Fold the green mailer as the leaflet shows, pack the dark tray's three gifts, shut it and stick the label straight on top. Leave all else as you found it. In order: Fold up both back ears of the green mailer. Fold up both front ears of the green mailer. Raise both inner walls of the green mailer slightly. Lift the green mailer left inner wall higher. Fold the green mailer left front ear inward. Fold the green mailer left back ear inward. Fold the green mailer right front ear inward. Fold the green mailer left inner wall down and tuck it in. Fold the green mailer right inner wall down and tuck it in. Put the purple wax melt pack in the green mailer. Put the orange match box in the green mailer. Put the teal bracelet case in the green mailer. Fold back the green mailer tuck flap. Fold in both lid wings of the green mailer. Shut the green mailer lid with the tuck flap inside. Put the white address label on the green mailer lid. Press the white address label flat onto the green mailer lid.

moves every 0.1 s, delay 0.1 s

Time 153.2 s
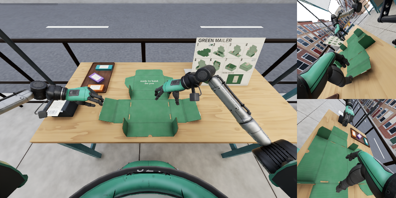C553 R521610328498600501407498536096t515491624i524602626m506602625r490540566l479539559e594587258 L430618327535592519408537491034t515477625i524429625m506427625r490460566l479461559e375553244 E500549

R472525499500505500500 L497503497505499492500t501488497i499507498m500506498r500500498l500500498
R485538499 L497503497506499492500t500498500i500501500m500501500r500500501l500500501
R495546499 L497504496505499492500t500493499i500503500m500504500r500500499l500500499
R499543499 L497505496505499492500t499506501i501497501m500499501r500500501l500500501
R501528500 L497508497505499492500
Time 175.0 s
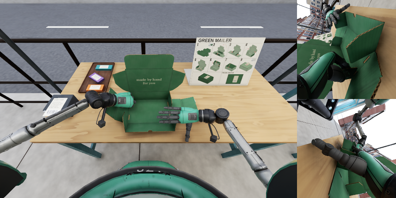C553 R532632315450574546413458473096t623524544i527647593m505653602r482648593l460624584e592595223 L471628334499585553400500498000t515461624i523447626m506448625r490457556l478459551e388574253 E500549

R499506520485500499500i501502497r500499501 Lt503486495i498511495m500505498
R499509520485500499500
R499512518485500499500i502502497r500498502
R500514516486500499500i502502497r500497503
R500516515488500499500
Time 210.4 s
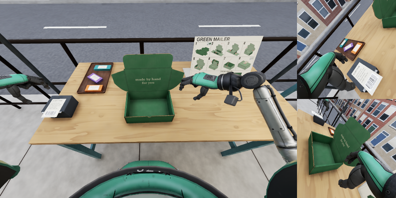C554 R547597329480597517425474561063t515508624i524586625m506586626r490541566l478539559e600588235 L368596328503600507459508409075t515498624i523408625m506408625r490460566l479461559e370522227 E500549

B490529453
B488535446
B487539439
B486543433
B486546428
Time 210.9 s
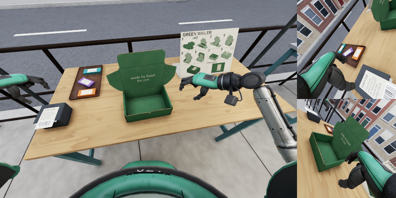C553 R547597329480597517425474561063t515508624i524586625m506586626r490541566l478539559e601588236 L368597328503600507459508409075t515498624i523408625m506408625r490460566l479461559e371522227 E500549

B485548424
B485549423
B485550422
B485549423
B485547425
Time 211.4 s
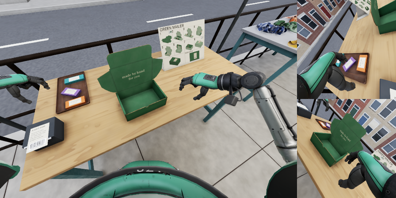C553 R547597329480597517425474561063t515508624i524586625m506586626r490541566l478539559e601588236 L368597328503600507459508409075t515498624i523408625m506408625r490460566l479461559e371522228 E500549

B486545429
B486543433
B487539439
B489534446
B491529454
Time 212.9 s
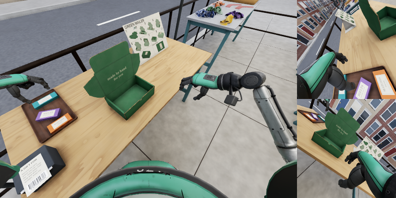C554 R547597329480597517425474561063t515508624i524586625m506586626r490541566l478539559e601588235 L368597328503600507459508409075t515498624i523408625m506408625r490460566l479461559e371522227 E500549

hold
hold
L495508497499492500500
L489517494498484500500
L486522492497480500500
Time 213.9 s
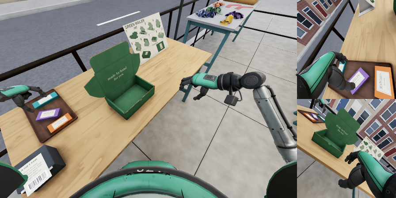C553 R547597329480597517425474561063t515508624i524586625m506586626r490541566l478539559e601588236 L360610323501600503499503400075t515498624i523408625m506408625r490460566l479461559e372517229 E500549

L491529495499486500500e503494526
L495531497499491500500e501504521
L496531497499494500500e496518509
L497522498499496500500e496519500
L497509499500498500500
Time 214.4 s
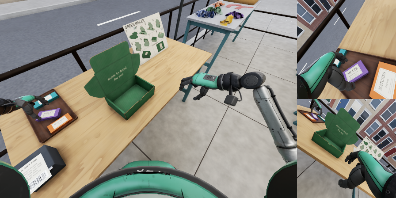C554 R547597329480597517425474561063t515508624i524586625m506586626r490541566l478539559e601588235 L356625321500600500521500402075t515498624i523408625m506408625r490460566l479461559e372517239 E500549

hold
hold
hold
hold
L501506501
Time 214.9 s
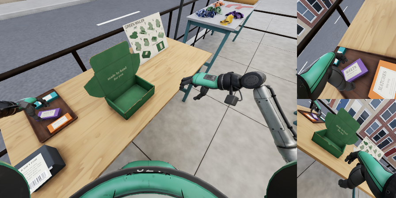C554 R547597329480597517425474561063t515508624i524586625m506586626r490541566l478539559e601588236 L355627321500600500523500403075t515498624i523408625m506408625r490460566l479461559e372520238 E500549

L503512501
L504515501
L504514501
L503509502
hold
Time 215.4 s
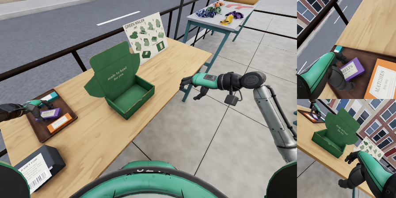C554 R547597329480597517425474561063t515508624i524586625m506586626r490541566l478539559e601588236 L357633321500600500523500403075t515498624i523408625m506408625r490460566l479461559e371527236 E500549

hold
hold
Lt500494500i500506500m500505500
hold
Lt500494500i500506500m500505500
Lt500495500i500506500m500505500
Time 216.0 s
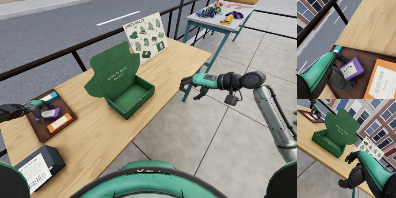C554 R547597329480597517425474561063t515508624i524586625m506586626r490541566l478539559e601588236 L357633321500600500523500403066t515494624i523414625m506412625r490460566l479461559e371528236 E500549

Lt500495500i500506500m500505500
Lt500495500i500505500m500505500
Lt500496500i500505500m500505500
Lt500501500i500501500m500505500
Lt500501500m500505500
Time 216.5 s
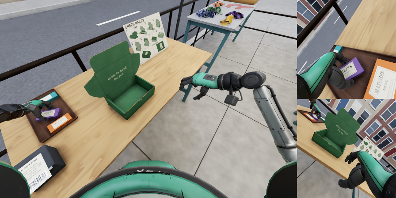C554 R547597329480597517425474561063t515508624i524586625m506586626r490541566l478539559e601588236 L357633321500600500523500403054t515489624i523420625m506419625r490460566l479461559e371528236 E500549

Lt500498500m500501500
Lt500492500i500503500m500501499r500500499l500500499
Lt501487499i500505500m500503499r500500497l500500497
Lt501487499i500506500m500505499l501500497
Lt501488499m500506499r500500497
Lt500488499i500507499m500507499r500500497l501499498
Lm500506499l501499498
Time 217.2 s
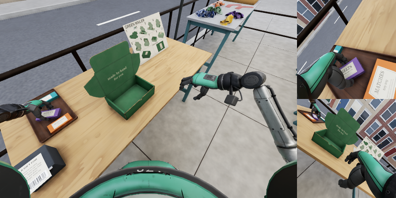C554 R547597329480597517425474561063t515508624i524586625m506586626r490541566l478539559e601588236 L357633321500600500523500403051t515487624i524421625m506421625r490460562l479460556e371528236 E500549

Lr500500497l500500498
Lr500500497l500500498
L501486500500501500500
L504460501500502500500t501487499r500499497l500499498
L514443502500506500500e512440507
L529444501500510500500
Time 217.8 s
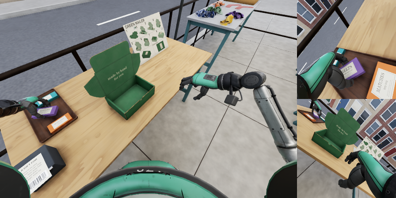C554 R547596329480597517425474561063t515508624i524586625m506586626r490541566l478539559e602588236 L358623322500600500521500402051t515487624i524421625m507421625r490459558l479459552e372520238 E500549

L544460498500513500500r499499499l500499499
L557480493499514500500e507480490
L565494490499514499500
L568499490500513499500i499506500r500498499
L568500489500513499500
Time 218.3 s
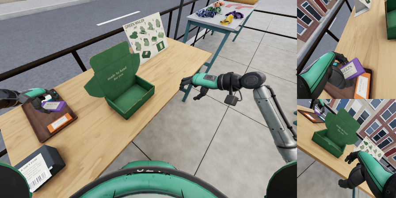C554 R547597329480597517425474561063t515508624i524586625m506586626r490541566l478539559e601588235 L384609319500600500498500400051t515487624i524421625m507421625r490458556l478458551e376504234 E500549

L567500489500514500500
L566499489500514500500
L566498492500513499500
L566496496500513499500
L566494499500514500500
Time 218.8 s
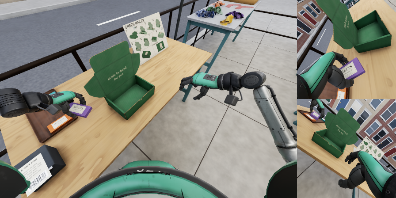C554 R547597329480597517425474561063t515508624i524586625m506586626r490541566l478539559e601588236 L418609314500600500475500403051t515487624i524421626m507421625r490457556l478458551e373514230 E500549

L565493505500513500500
L563493512500513499500
L557494525500512499500
L549497539500510499500
L545499549500509500500
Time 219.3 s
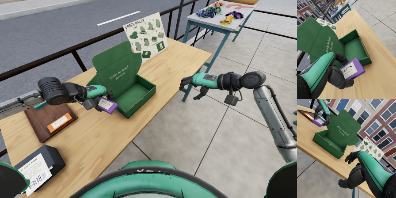C553 R547596329480597517425474561063t515508624i524586625m506586626r490541566l478539559e601588236 L450606322500600500453500412051t515487624i524421626m506421625r490457556l478458551e373550241 E500549

L542500553501509500500
L541501554501509500500
L539502554501508500500
L536509550501507500500
L531523544501506499500
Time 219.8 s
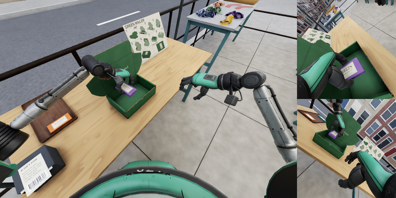C554 R547597329480597517425474561063t515508624i524586625m506586626r490541566l478539559e601588236 L471607349500600499440499420051t515487624i524421626m506421625r490457556l478458551e397574267 E500549

L521541532501504499500
L510556516
L501553504501500500500
L498535499t502488499i499507499
L498519499
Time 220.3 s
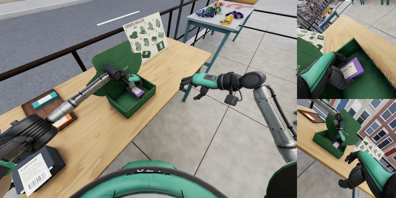C554 R547597329480597517425474561063t515508624i524586625m506586626r490541566l478539559e601588235 L479628359500600499435499424051t515487624i524421626m506421625r490457556l478458551e412580275 E500549

L499514500
L499510500
hold
hold
hold
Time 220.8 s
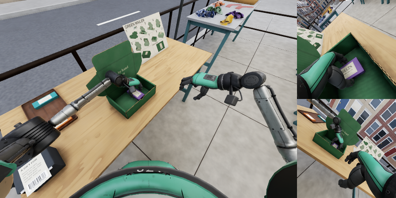C554 R547597329480597517425474561063t515508624i524586625m506586626r490541566l478539559e601588236 L478634359500600500436500423051t516487625i523421626m506421625r490457556l478458551e413582274 E500549

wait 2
L500500500t500494500i500503500m500503500
Lt501500500i500501500m500501500
Lt500501500i500499500m500499500
Lt500501500i500498500m500498500
Lt500501500i500497500m500497500
Lt500502500i500497500m500497500
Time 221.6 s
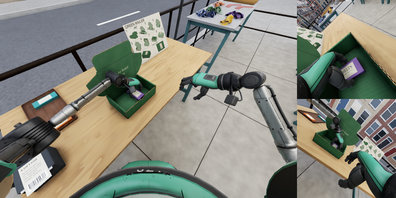C554 R547597329480597517425474561063t515508624i524586625m506586626r490541566l478539559e601588236 L478634359500600500436500423055t516490625i523420626m507420626r490457556l478458551e413582274 E500549

Lt499507500i500493500m500493500r500502504l500502502
Lt499505500r500501503l501503503
Lt499503500r500502507l501502505
Lr500500504l500500504
Lr500500504l500500503
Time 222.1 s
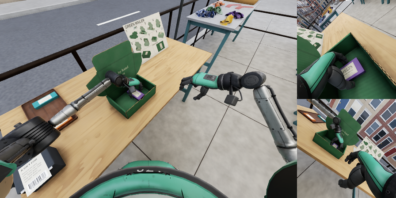C554 R547597329480597517425474561063t515508624i524586625m506586626r490541566l478539559e601588236 L478634359500600500436500423068t516495625i524412626m507413626r490458560l479461554e413582274 E500549

Lr500500502
L500485500r500500502l501500502
L500460500
L495443494500498500500r500500502l500500502
L488443482500495500500r500501501
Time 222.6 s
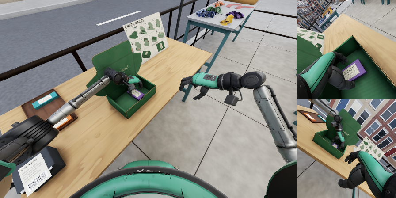C554 R547597329480597517425474561063t515508624i524586625m506586626r490541566l478539559e601588235 L478626360500600500436500423068t515495625i524412626m507412626r490459564l479461558e411580275 E500549

L478457469500491500500r500501501l500500501
L469477456499487500500e460490468
L463491447499485500500
L461495444499484500500
L461497444499484500500
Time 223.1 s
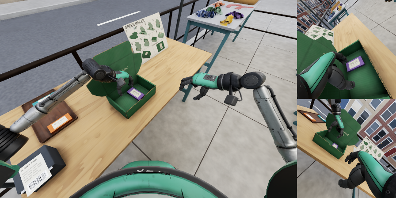C553 R547597329480597517425474561063t515508624i524586625m506586626r490541566l478539559e601588236 L466608343500600501451501413068t515495625i524412626m507412626r490460566l478461560e394575263 E500549

L461497445498483500500
L460499452498485500500
L460501464498488500500
L459502473498490500500
L457503480498490500500
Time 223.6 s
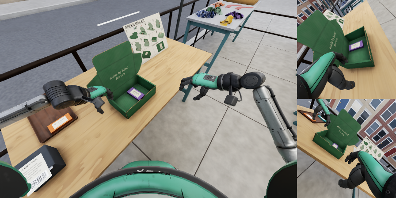C553 R547597329480597517425474561063t515508624i524586625m506586626r490541566l478539559e601588236 L446607318500600500476500403068t515495625i523412626m507412626r490460566l478461560e374553239 E500549

L452505484499490500500e499406489
L446506487500489500500
L440507488500485500500
L441508490500481501500
L448508494500478501500
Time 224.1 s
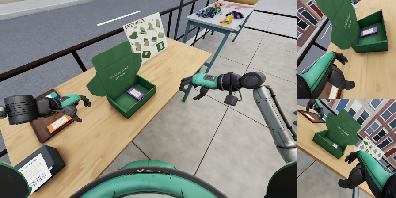C553 R547597329480597517425474561063t515508624i524586625m506586626r490541566l478539559e601588236 L420609310501600500496500400068t515495625i523412626m507412626r490460566l478461560e373512232 E500549

L457508497500476500500
L462508499499476500500
L465508500499476500500
L466508500500475501500
L466509500500475501500
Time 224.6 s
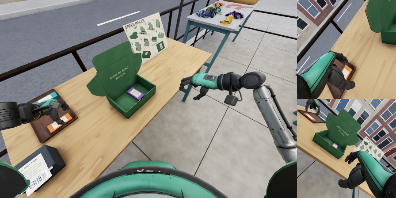C553 R547597329480597517425474561063t515508624i524586625m506586626r490541566l478539559e601588236 L397613308501600500537499407068t515495625i523412626m507412626r490460566l478461560e374510228 E500549

L466510500500476501500
L468516501500477500500
L474530501500481500500
L483536500499487500500
L492523499499494501500
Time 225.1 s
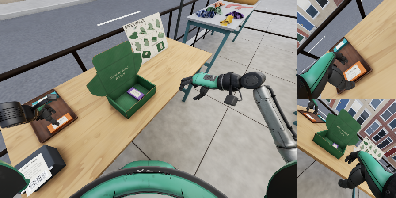C553 R547597329480597517425474561063t515508624i524586625m506586626r490541566l478539559e601588236 L380622308501600500571500430068t515495625i523412626m507412626r490460566l478461560e371519230 E500549

L498507499500498501500
hold
L501499500
hold
hold
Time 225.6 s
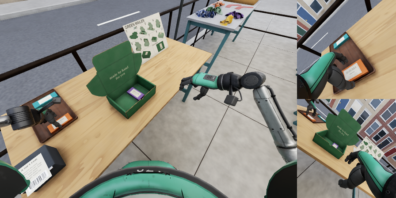C553 R547597329480597517425474561063t515508624i524586625m506586626r490541566l478539559e601588236 L378628308500600500575500434068t515495625i523412626m507412626r490460566l478461560e371524232 E500549

hold
L500499501
hold
hold
hold
L501506500m500501500
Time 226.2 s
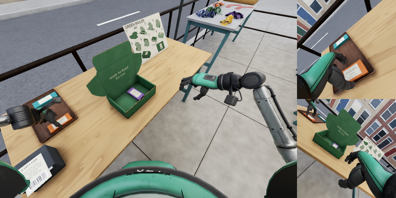C553 R547597329480597517425474561063t515508624i524586625m506586626r490541566l478539559e601588236 L378627308500600500575500434068t515495625i523412626m507412626r490460566l478461560e371524232 E500549

L503511501t500495500i500502500m500503500r500500499l500500499
L504515501t500499500i500501500m500500499r500500501l501500500
L504513501t500497500m500501500r500501500
L503508500t500501500i500499500m500498500r500500501
Lt500501500
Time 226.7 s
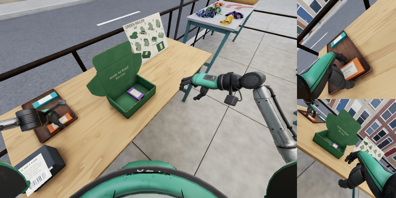C553 R547597329480597517425474561063t515508624i524586625m506586626r490541566l478539559e601588236 L380633309500600500575500434065t515493625i523413626m507414625r490460566l479461560e370530233 E500549

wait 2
Lt500499500i500502500m500503500
Lt500501500i500504500m500505500
Lm500505500
Li500504500m500505500
Lt500501500i500504500m500505500
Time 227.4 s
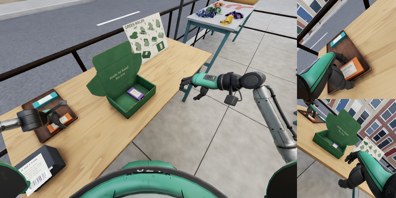C553 R547597329480597517425474561063t515508624i524586625m506586626r490541566l478539559e601588236 L380633309500600500575500434063t515494625i523416626m507417625r490460566l479461560e370530233 E500549

Li500504500m500505500
L500500500i500504500m500505500
Li500505500m500505500
Lt500501500i500505500m500505500
Li500506500m500500499
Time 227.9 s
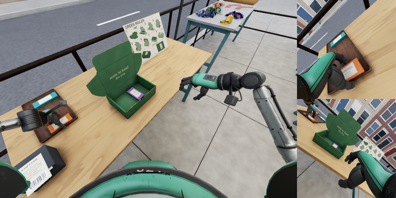C553 R547597329480597517425474561063t515508624i524586625m506586626r490541566l478539559e601588236 L380633309500600500575500434058t515495625i523422626m507423626r490460566l479461560e370530233 E500549

Li500506500m500499500
Lt500498500i500501500m500502500r500500499
Lt500492500i500502499m500505499r500500498l500500499
Lt501487500i500504499m500507499r500500497l500500497
Li500505499r500500497
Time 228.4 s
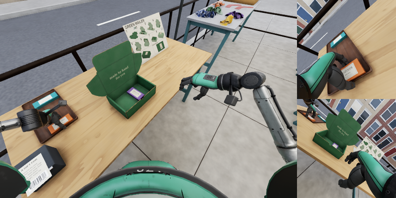C553 R547597329480597517425474561063t515508624i524586625m506586626r490541566l478539559e601588236 L380633309500600500575500434056t515496625i524425626m507425625r490460566l479461559e370530233 E500549

Lt501488500i499506499m499507499r500500497l501500497
Lt500487500i499507499r500500497l501499498
Lr500500497l501499498
Lr500500497l500500498
Lm500506498r500500497l500500498
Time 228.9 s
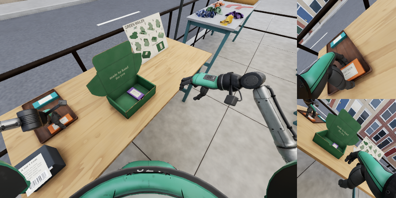C553 R547597329480597517425474561063t515508624i524586625m506586626r490541566l478539559e601588236 L380633309500600500575500434053t515494625i523427625m506427625r490460561l479460555e370530233 E500549

Ll500500498
L500501500r500499498l500499498
hold
Lr499499498l500499499
Lr499499499l500499499
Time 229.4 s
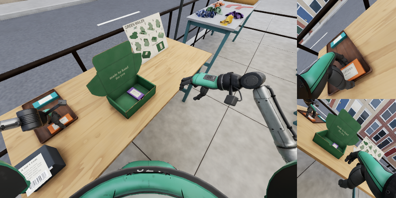C553 R547597329480597517425474561063t515508624i524586625m506586626r490541566l478539559e601588236 L380633309500600500575500434052t515494625i523427625m506427625r490459557l479459552e370530233 E500549

hold
Lt501493500i500503500m500503500r500498500
Lr500499501l500501501
Lr500500502l500501502
Lm500504499
hold
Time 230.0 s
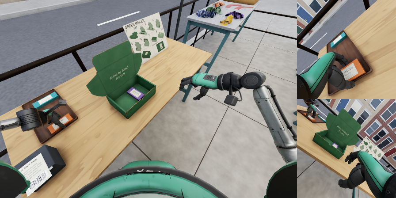C553 R547597329480597517425474561063t515508624i524586625m506586626r490541566l478539559e601588236 L380633309500600500575500434052t515494625i524426626m506426626r490458558l478459552e370530233 E500549

Lr500500501l501500501
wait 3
L500500500
hold
hold
Lt500491500i500506499m500506499
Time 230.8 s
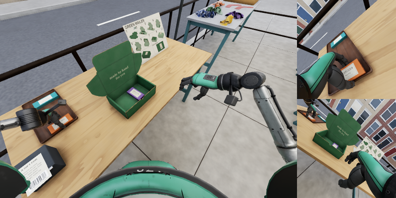C553 R547597329480597517425474561063t515508624i524586625m506586626r490541566l478539559e601588236 L379633309500600500575500434051t515493625i524427626m506427626r490458559l479459554e370530233 E500549

Lt500489500i500507499m500507499r500500499l500500499
Lt501488499m500507498r500500498
L500502499t501487500i499507499m500507498r500499498l500499498
L500503498r500499498
L500503498500501500500t501488499r500499498
L501495499
L503471500500503500500
L508449502501507500500
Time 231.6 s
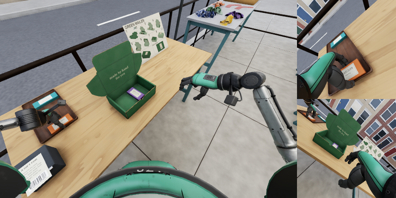C553 R547597329480597517425474561063t515508624i524586625m506586626r490541566l478539559e601588236 L380632309500600499575499434049t515492624i524428626m507428626r490457557l478458552e370529233 E500549

L520443505500514501500
L532454506500520500500
L542472507500523500500
L549487506500524500500
L553494506500525500500
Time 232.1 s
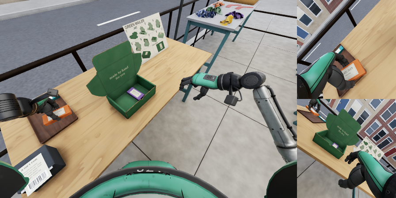C553 R547597329480597517425474561063t515508624i524586625m506586626r490541566l478539559e601588236 L391610311500600500555500416049t515492624i524428626m507428626r490457556l478458552e373513228 E500549

L553496506500525499500
L554496506500524499500
L555496505500524500500
L554496505500524500500
L554497506500525499500
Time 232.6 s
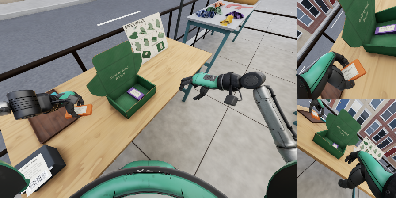C553 R547597329480597517425474561063t515508624i524586625m506586626r490541566l478539559e601588236 L420607314499600500514500401049t515492624i524428626m507428626r490457556l478458552e371522232 E500549

L553497508501525499500
L551497512501524500500
L548497521500524500500
L545499532500524500500
L541501544500524500500
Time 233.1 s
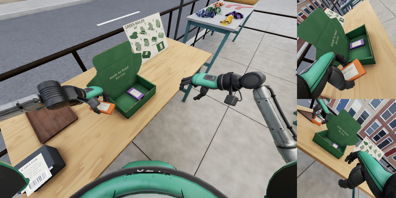C553 R547597329480597517425474561063t515508624i524586625m506586626r490541566l478539559e601588236 L447606320500600500470500405049t515492624i524428626m507428626r490457556l478458552e374551242 E500549

L536506550501523500500
L531519547501521500500t499487500l500500499
L523536536501516500500
L512552520501508499500
L503556506
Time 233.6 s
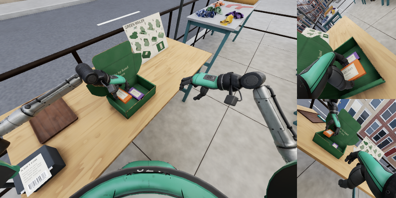C554 R547597329480597517425474561063t515508624i524586625m506586626r490541566l478539559e601588235 L464614342500600499437499423049t515492624i524428626m507428626r490457556l478458551e391572262 E500549

L499541499501500500500
L498522499
L499513500t502487500
L499511500
L499507500
